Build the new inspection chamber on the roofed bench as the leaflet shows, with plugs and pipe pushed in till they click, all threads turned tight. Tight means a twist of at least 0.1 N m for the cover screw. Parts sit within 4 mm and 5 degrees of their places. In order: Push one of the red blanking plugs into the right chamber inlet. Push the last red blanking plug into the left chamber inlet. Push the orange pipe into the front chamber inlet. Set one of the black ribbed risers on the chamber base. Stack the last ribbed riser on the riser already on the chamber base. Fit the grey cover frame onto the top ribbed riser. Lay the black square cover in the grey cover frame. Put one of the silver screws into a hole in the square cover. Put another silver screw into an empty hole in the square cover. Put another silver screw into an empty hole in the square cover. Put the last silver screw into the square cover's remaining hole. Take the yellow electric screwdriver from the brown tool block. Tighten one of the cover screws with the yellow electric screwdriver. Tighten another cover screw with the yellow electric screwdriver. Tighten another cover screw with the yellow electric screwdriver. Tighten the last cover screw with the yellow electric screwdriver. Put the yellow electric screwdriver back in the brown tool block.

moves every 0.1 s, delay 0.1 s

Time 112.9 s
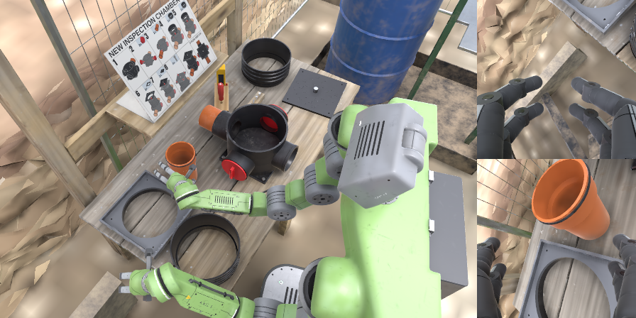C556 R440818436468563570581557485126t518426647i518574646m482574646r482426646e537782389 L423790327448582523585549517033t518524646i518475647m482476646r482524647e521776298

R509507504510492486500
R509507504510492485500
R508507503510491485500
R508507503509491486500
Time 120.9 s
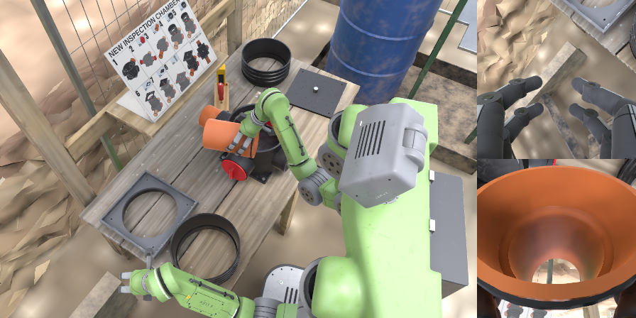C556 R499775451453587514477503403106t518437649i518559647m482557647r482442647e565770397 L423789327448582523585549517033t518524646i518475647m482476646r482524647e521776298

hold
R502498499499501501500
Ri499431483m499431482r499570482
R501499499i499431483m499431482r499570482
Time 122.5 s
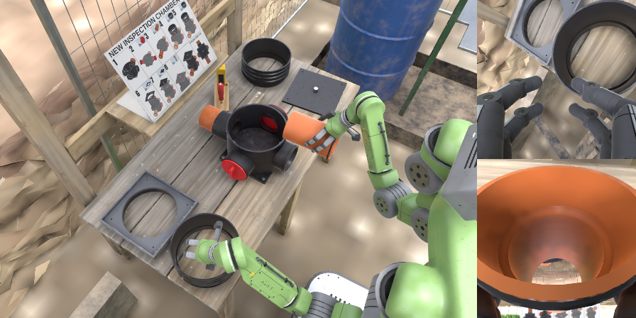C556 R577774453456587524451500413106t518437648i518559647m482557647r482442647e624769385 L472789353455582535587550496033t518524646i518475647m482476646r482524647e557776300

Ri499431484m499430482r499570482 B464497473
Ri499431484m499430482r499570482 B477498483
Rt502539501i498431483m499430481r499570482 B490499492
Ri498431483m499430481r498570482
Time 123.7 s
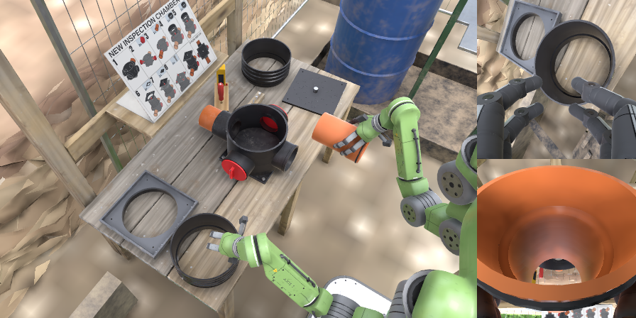C556 R598774450458587527445500416106t518437648i518559647m482557647r482442647e644769377 L486789357457582538586549490033t518524646i518475647m482476646r482524647e570776299

Ri498431484m498430482r498571482
R501501499i498431484m498430482r498571482
R500506500i498431484m498430482r498571482
R499516500i498431484m498430482r498571482
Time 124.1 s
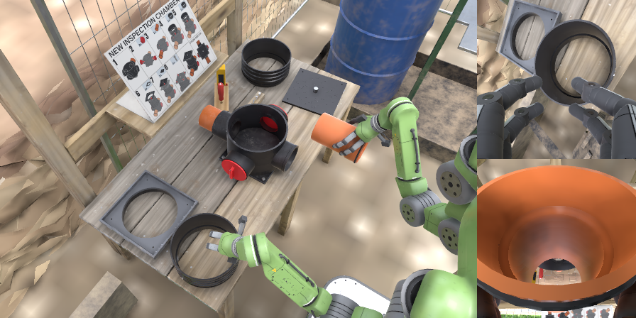C556 R598775450458587527445500416106t518437648i518559647m482557647r482442647e644769377 L486789357457582538586549490033t518524646i518475647m482476646r482524647e570776299

R499527500i498431484m498430482r498571482
R500537500i498431484m498430482r498571482
R501546499i498431484m498430482r498571482
R501552498501499501500i498431484m498430482r498571482
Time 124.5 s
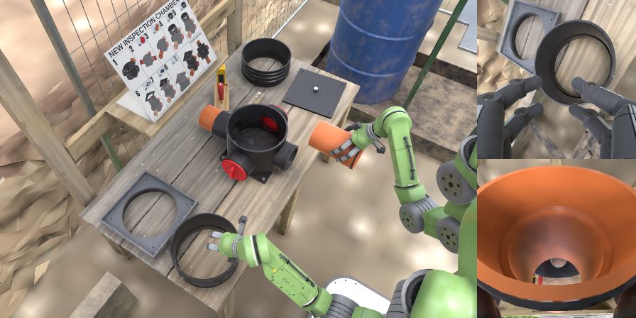C556 R597788451458587527445500416106t518437648i518559647m482557647r482442647e645775374 L486790357457582538586549490033t518524646i518475647m482476646r482524647e570776299

R501555498i498431484m498430482r498571482
R501555499i498431484m498430482r498571482
R501555499i498431484m498430482r498571482
R501555499i498431484m498430482r498571482
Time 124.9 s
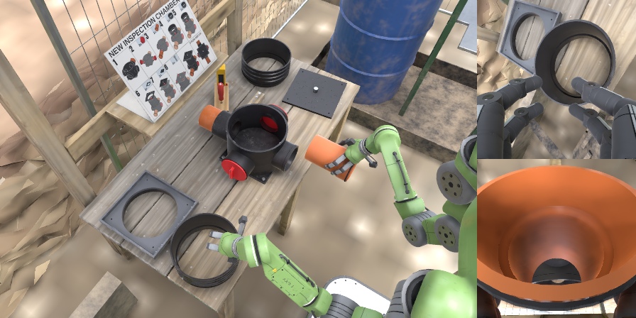C556 R597811451457586527446500416106t518437648i518559647m482557647r482442647e648783366 L486789357457582538586549490033t518524646i518475647m482476646r482524647e570776299

R501555499500499500500i498431484m498430482r498571482
R500552500t501538502i498431484m498430482r498571482
R497548502i498431484m498430482r498571482
R490538506501500501500i498431484m498430482r498571482
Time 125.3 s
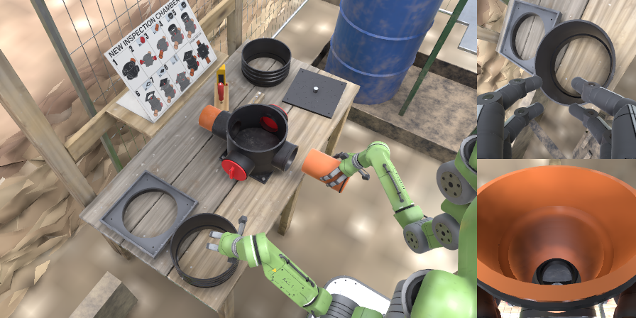C556 R597834451457587526447499415106t518437648i518559647m482557647r482442647e649787362 L486789357457582538586549490033t518524646i518475647m482476646r482524647e570776299

R481525511i498431483m498430482r498571482
R477512513i498431483m498430482r498571482
R480504512i498431484m498430482r498571482
R487499508i498431484m498430482r498571482
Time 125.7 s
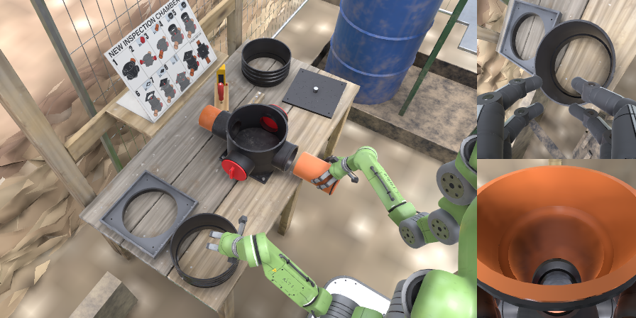C556 R589844455457586527447500415106t518437648i518559647m482557647r482442647e648788367 L486790357457582538586549490033t518524646i518475647m482476646r482524647e570776299

Ri498430483m498430482r498571482
Ri498430483m498430482r498571482
Ri498430483m498430482r498571482
Ri498430483m498430482r498571482
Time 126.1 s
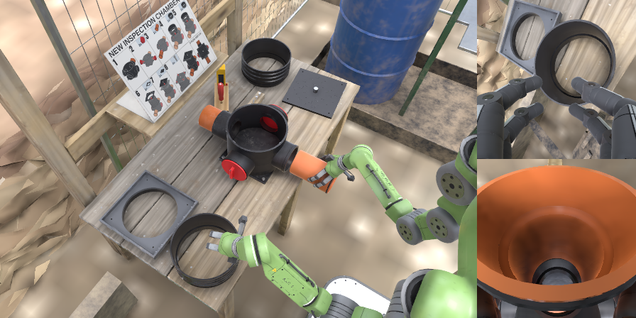C556 R587844457457586527447500415106t518436648i518559647m482557647r482442647e646788370 L486789357457582538586549490033t518524646i518475647m482476646r482524647e570776299

R497498501i498430483m498430482r498571482
R491499505t502538502i498430483m498430482r498571482
R488498507i498430483m498430482r498571482
R488498507i498430483m498430482r498571482
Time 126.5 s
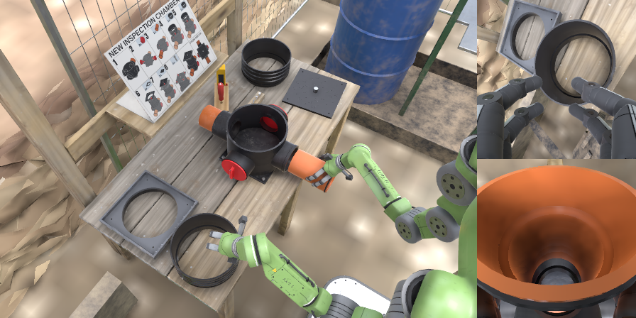C556 R584844459457586527447500415106t518436648i518559647m482557647r482442647e645788372 L486789357457582538586549490033t518524646i518475647m482476646r482524647e570776299

R488498507i498430483m498430482r498571482
R489498507i498430483m498430482r498571482
R492498504i498430483m498430482r498571482
Ri498430483m498430482r498571482
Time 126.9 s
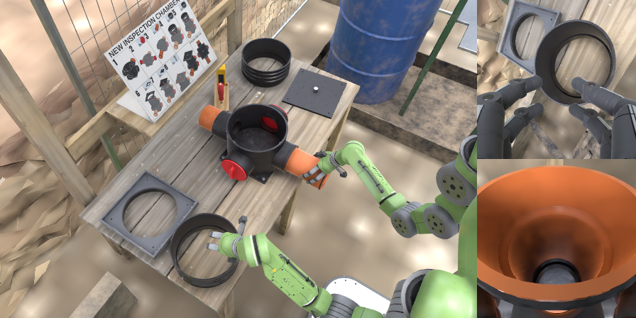C556 R579844462457586527447500415106t518436648i518559647m482557647r482442647e643788376 L486789357457582538586549490033t518524646i518475647m482476646r482524647e570776299

Ri498430483m498430482r498571482
Ri498430483m498430482r498571482
Ri498430483m498430482r498571482
R498498501i498430483m498430482r498571482
R494498504i498430483m498430482r498571482
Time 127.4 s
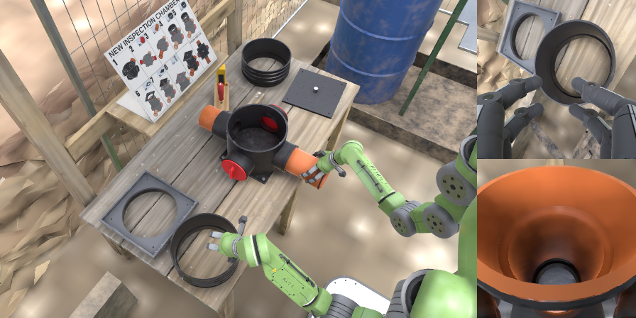C556 R579844462457586527447500415106t518436648i518559647m482557647r482442647e642788377 L486789357457582538586549490033t518524646i518475647m482476646r482524647e570776299

R490498506i498430483m498430482r498571482
R490498507i498430483m498430482r498571482
R491498506i498430483m498430482r498571482
R493498505i498430483m498430482r498571482
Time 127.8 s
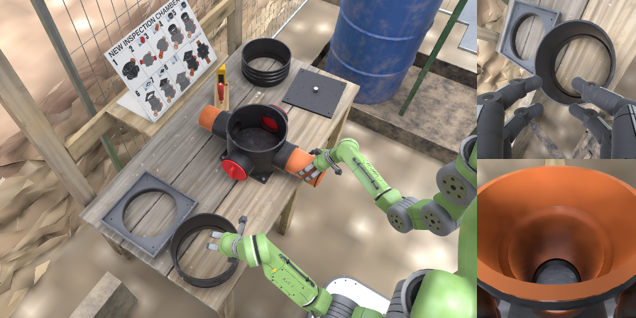C556 R575844465457586526447500415106t518437648i518559647m482557647r482442647e640787380 L486790357457582538586549490033t518524646i518475647m482476646r482524647e570776299

R493498504i498430483m498430482r498571482
R491498506i498430483m498430482r498571482
R491498507t501537502i498430483m498430482r498571482
R491498507t500545501i500432484m500433484r500567485
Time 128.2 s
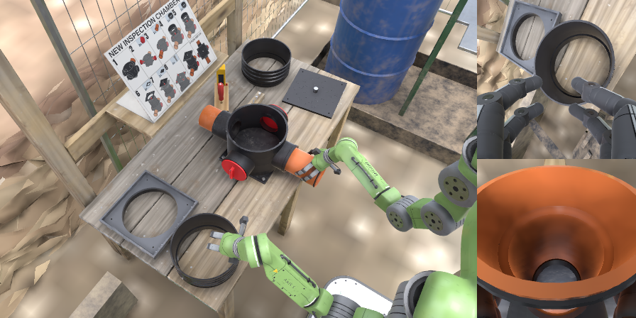C556 R574844465457586526447500415106t518437648i518559647m482557647r482442647e639787382 L487789357457582538586550490033t518524646i518475647m482476646r482524647e570776299

hold
hold
R495497504
R498497502
R500498501
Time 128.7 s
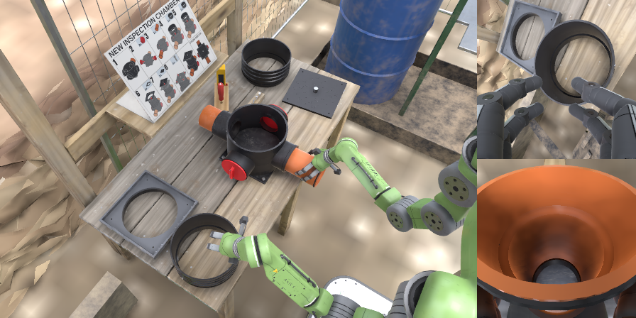C556 R574844465457586527447500415106t518437648i518559647m482557647r482442647e639787382 L487789357457582538586550490033t518524646i518475647m482476646r482524647e570776299

R502498499
hold
R501498499
hold
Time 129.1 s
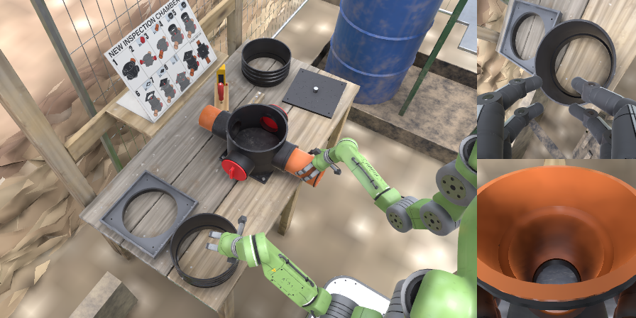C556 R574844465457586527447500415106t517437648i518559647m482557647r482442647e640787381 L486790357457582538586549490033t518524646i518475647m482476646r482524647e570776299

hold
hold
hold
R502498499
hold
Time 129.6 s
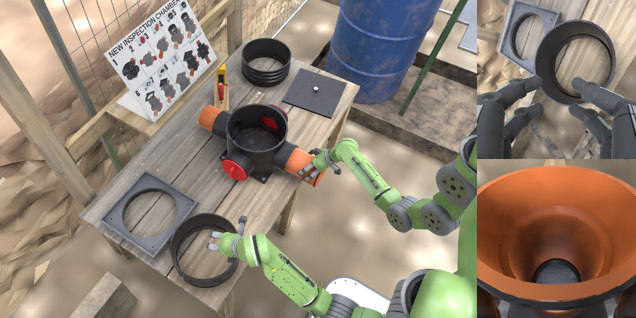C556 R574844465457586527447500415106t517437648i518559647m482557647r482442647e640787381 L486789357457582538586549490033t518524646i518475647m482476646r482524647e570776299

hold
hold
R498498501
R496498502
R495498503
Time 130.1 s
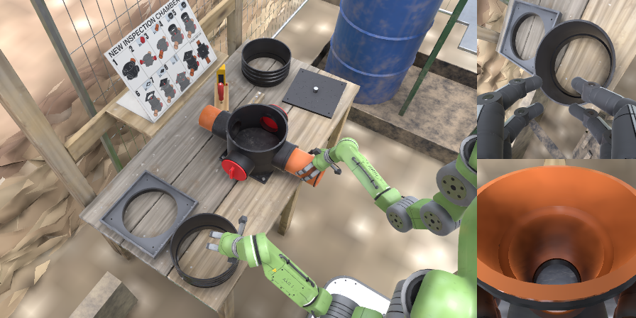C556 R574844465457586526447500415106t517437648i518559647m482557647r482442647e640787381 L486789357457582538586549490033t518524646i518475647m482476646r482524647e570776299

R493498505
R491498506
R490498507
R490498508
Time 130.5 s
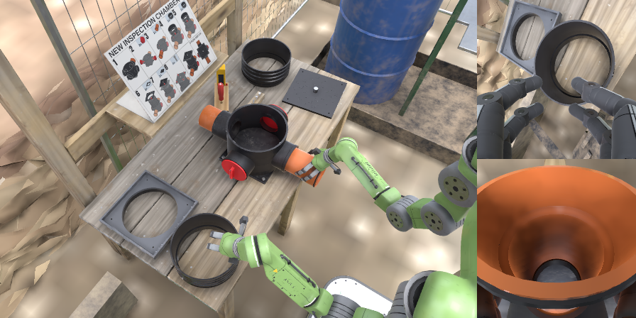C556 R574844465457586526447500415106t518437648i518559647m482557647r482442647e639787382 L487789357457582538586550490033t518524646i518475647m482476646r482524647e570776299

hold
hold
hold
hold
R494498505
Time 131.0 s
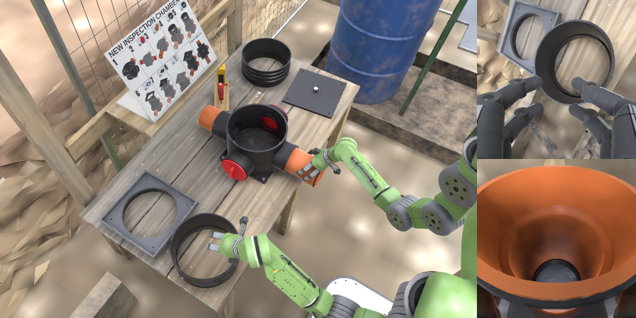C556 R574844465457586526447500415106t518437648i518559647m482557647r482442647e639787382 L487789357457582538586550490033t518524646i518475647m482476646r482524647e570776299

R498498502
R501498500
R503498499
hold
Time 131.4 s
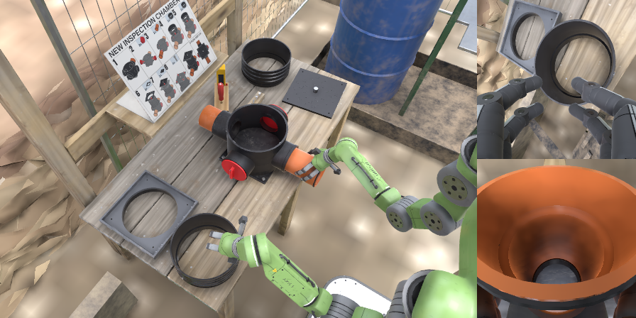C556 R574844465457586527447500415106t517437648i518559647m482557647r482442647e640787381 L486790357457582538586549490033t518524646i518475647m482476646r482524647e570776299

R502498499
hold
hold
R502499499t501533502i500446493m500447492r500552493
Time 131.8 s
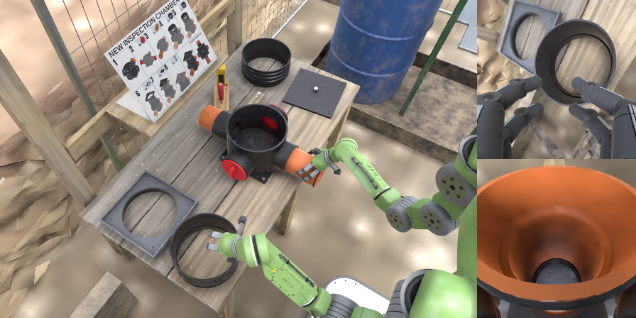C556 R574844465457586527447500415106t517437648i518559647m482557647r482442647e640787381 L486790357457582538586549490033t518524646i518475647m482476646r482524647e570776299

Rt500511502i500481501m500481501r500518501
Rt500499500i500500501m500501500r500499500
Rt500499500i500501500r500499500
Rt500499501i500500501m500501501r500498501
Ri500500501m500501501r500498501
Rt501496500i500504501m500506500r500493500
Rt501493499i500510501m500513500r500488500
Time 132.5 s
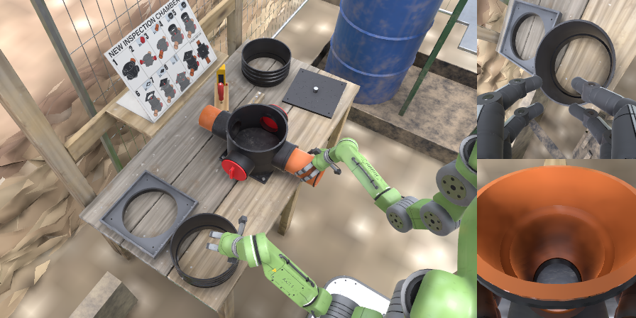C556 R574844465456586527447500415116t517433648i518565646m482562647r482439648e640787381 L486789357457582538586549490033t518524646i518475647m482476646r482524647e570776299

Rt502492498i500510500m500511499r500489499
Rt501496498i500508499
R501499498t501500499
R505492497t500501500
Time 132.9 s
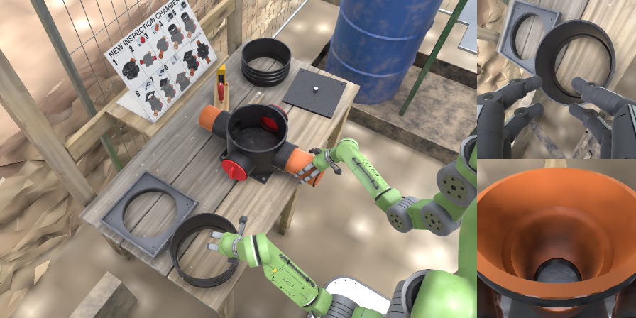C556 R575844465457586527447500415126t518425647i518577646m482573647r482427647e640787381 L486789357457582538586549490033t518524646i518475647m482476646r482524647e570776299

R509484494i500498501
R512476492i500496501
R514471490i500496501
R515470491
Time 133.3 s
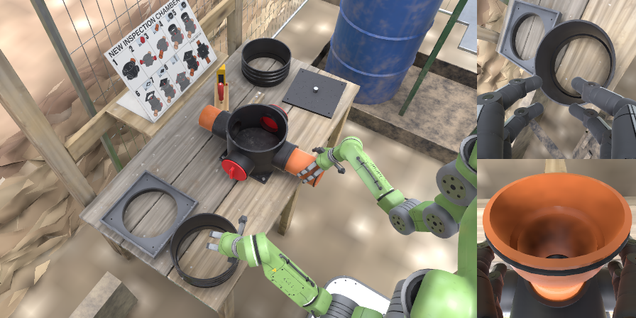C556 R578838463457586527447500415126t518426646i518577646m482574647r482427647e642787378 L486790357457582538586549490033t518524646i518475647m482476646r482524647e570776299

R514472491
R512477493
R509483495
R505491497
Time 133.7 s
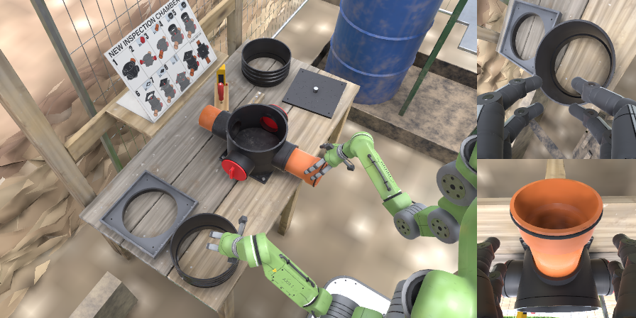C556 R583827459457586527447500415126t518426647i518574647m482574647r482427647e644786374 L486789357457582538586549490033t518524646i518475647m482476646r482524647e570776299

hold
hold
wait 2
R500499499
hold
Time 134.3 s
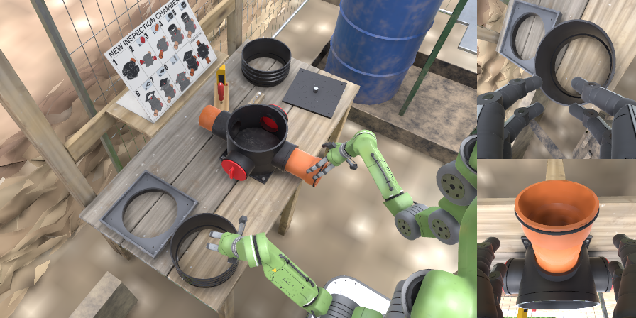C556 R584825459456586527447500415126t518426647i518574647m482574647r482427647e645786374 L486789357457582538586549490033t518524646i518475647m482476646r482524647e570776299

R500499500
R500500500
hold
hold
R499490498499501500500t500503500i500497500m500497500r500502500 L497499490499499501500
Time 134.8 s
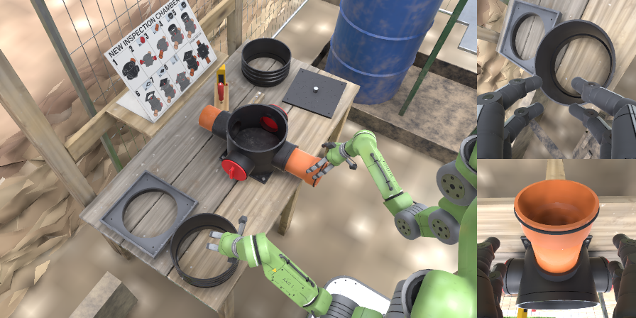C556 R584825459457586527447500415126t518426647i518574647m482574647r482427647e644786374 L486790357457582538586549490033t518524646i518475647m482476646r482524647e570776299

R496479496497502500500t500509500i500491500m500491500r500508500 L493499479498498501500
R492468493494503500500t500512500i500488500m500488500r500511500 L488499467497498502500
R488463489492504500500t500511500i500489500m500489500r500510499 L485499459496497502500
R479464482491505500500t500508500i500489500m500489500r500510499e488491515 L482500453495496503500
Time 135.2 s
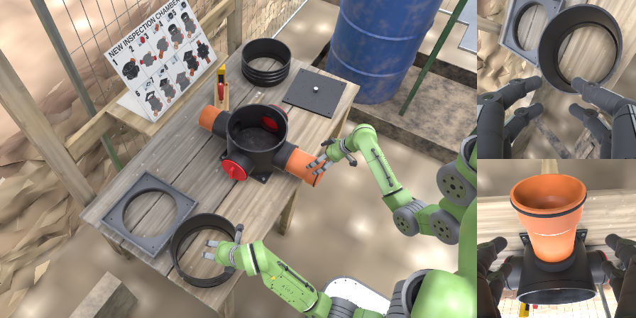C556 R582816457457587523444495417111t518436647i518563647m482563647r482436647e643784376 L482789348455582534586551490033t518524646i518475647m482476646r482524647e570776297

R471471476489505500500t500506500i500489500m500489500r500510500e486492514 L480499449495496503500
R465483471489505500500t500505500i500489500m500489500r500511500 L480499448495496503500
R461494468489505500500t500505500i500489500m500489500r500512500 L480498449495496503500
R460503466490505500500t500507500i500489500m500489500r500511500 L483500454495496503500
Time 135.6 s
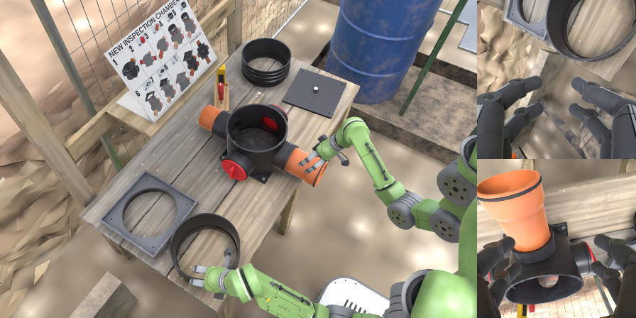C556 R569806446459590514438484423090t518445647i518551647m482550647r482448647e638780381 L474789327450583526584554491033t518524646i518475647m482476646r482524647e569776293

R460507466491505500500t500508500i500489500m500489500r500511500 L485499460496496503500
R461509466491505500500t500509500i500489500m500488500r500512500 L489500470497497502500
R461508467491505501500t500509500i500489500m500489500r500512500 L493499480497498501500
R460508467490504501500t500509500i500495500m500495500r500505500 L497499490498499501500
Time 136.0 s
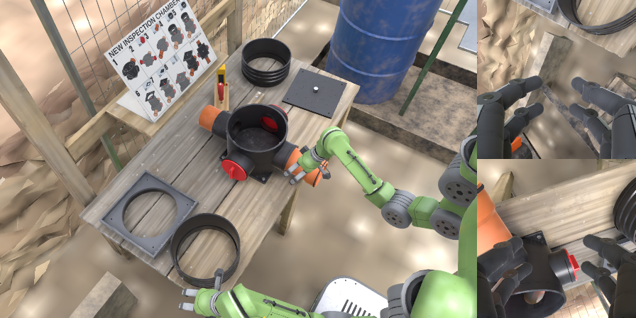C556 R552809432461592505432475431067t518454647i518538647m482537647r482462647e633779381 L467789311447582520583556492033t518524646i518475647m482476646r482524647e567776289

R461509467490504501500t500509500i500495500m500496500r500505500
R461509467491505501500t500507500i500499500m500499500r500501500
R461509467491505501500t500510498i500482496m500482496r500518496
R461508467491505501500t500502500i500498500m500498500r500502500
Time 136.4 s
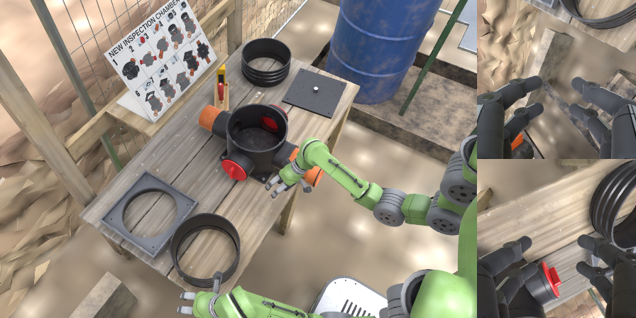C556 R535813418460592496428466440051t518465647i518532647m482532647r482468647e625777382 L467789310446582519582556492033t518524646i518475647m482476646r482524647e567776289

R461508467491505501500t500505499i500494499m500494499r500506499
R461508468491504501500t500500501i500507501m500507501r500493501
R461508468491504501500
R462508468491505501500
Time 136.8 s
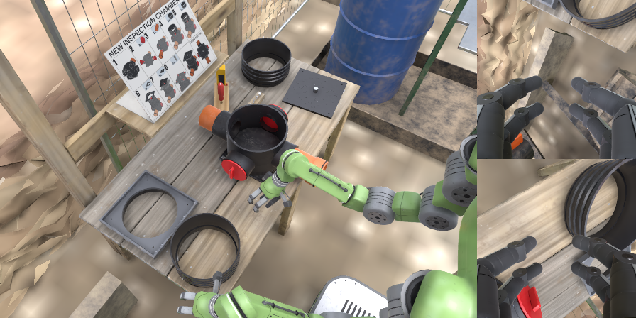C556 R518817404460591487424459450042t518469646i518527646m482527646r482473646e615774382 L467789310446582519582556492033t518524646i518475647m482476646r482524647e567776289

R464509469492505501500
R470513476494503501500
R478518483495502501500
R488519491
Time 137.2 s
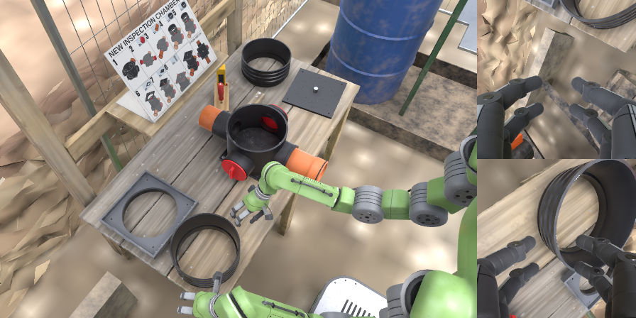C556 R504822392459589480421454459046t518469647i518531646m482530646r482469646e605771382 L467789310446582519582556492033t518524646i518475647m482476646r482524647e567776289

R495516496
R499509500
hold
R501499501
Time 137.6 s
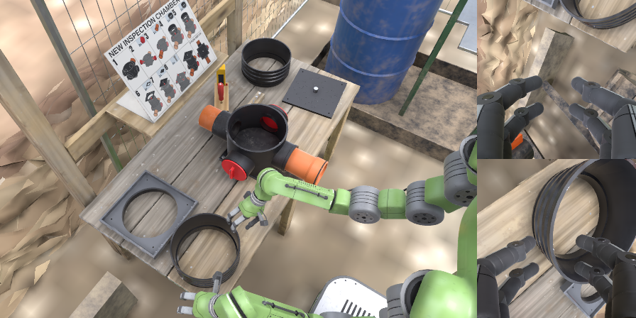C556 R501828390458588479421453460046t518469647i518531646m482530646r482469646e602771382 L467789310446582519582556492033t518524646i518475647m482476646r482524647e567776289

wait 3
R502499501
L502498500
hold
hold
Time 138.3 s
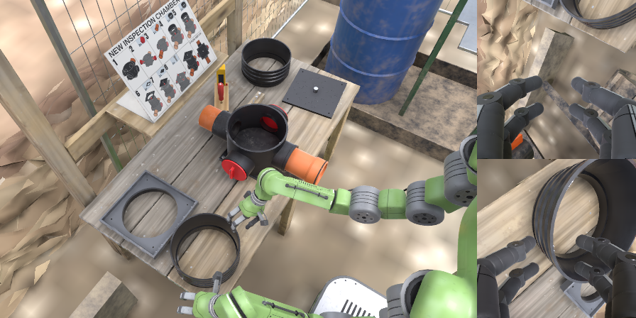C556 R502828391458588479421453460046t518469647i518531646m482530646r482469646e602771382 L467789310446582519582556492033t518524646i518475647m482476646r482524647e567776289

hold
R499507500
R498516499
R497521498
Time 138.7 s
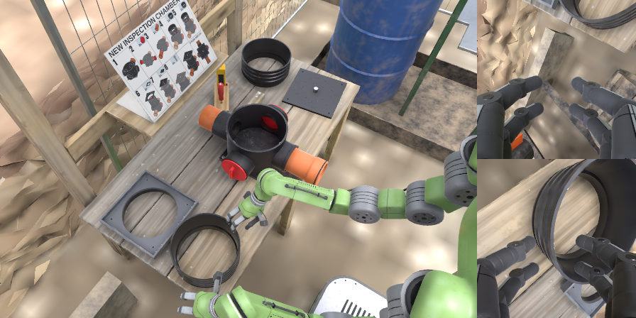C556 R501830391458588479421453460046t518469647i518531646m482530646r482469646e602771382 L467789310446582519582556492033t518524646i518475647m482476646r482524647e567776289

R497522497
R497522497
R498522498
R498519498
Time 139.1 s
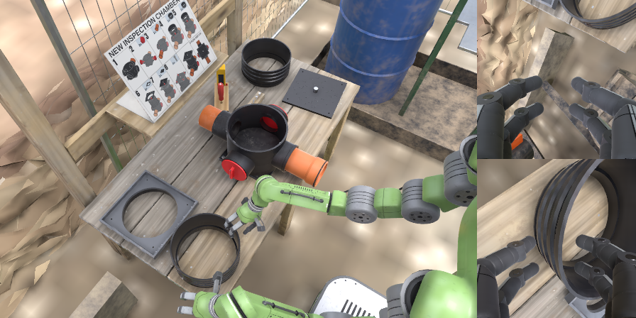C556 R499839390458588479421453460046t518469647i518531646m482530646r482469646e599771382 L467789310446582519582556492033t518524646i518475647m482476646r482524647e567776289

R498515498
R499509499
hold
R501499500
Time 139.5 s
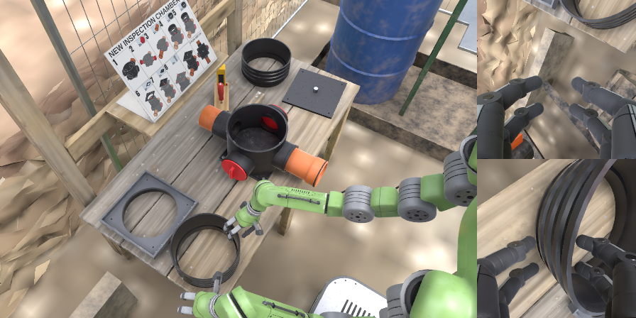C556 R498845389458588479421453460046t518469647i518531646m482530646r482469646e597771382 L467789310446582519582556492033t518524646i518475647m482476646r482524647e567776289

Rt500503499i500498500m500498500r500502500
Rt500506499i500496500m500496500r500504500
Rt500505500i500496500
Rt500504500i500496500m500496500r500504500
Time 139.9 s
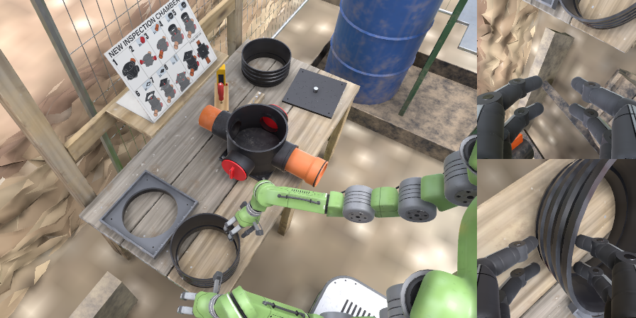C556 R498845389458588479421453460040t518473646i518528646m482528646r482472646e597771382 L467789310446582519582556492033t518524646i518475647m482476646r482524647e567776289

Rt500504500i500496500m500496500r500504500
Rt500505500i500496500m500496500r500504500
Ri500496500m500496500r500504500
Rt500504500i500496500m500496500r500504500
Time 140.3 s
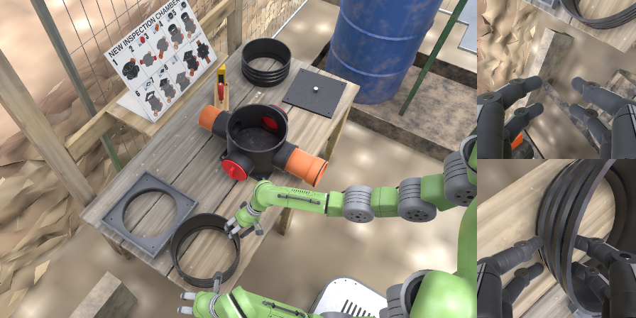C556 R498845389458588479421453460030t518478646i518524646m482524646r482476646e597771382 L467789310446582519582556492033t518524646i518475647m482476646r482524647e567776289

Rt500504500i500496500m500496500r500504500
Rt500504500i500496500m500496500r500504500
Rt500504500i500496500m500496500r500504500
Rt500504500i500496500m500496500r500504500
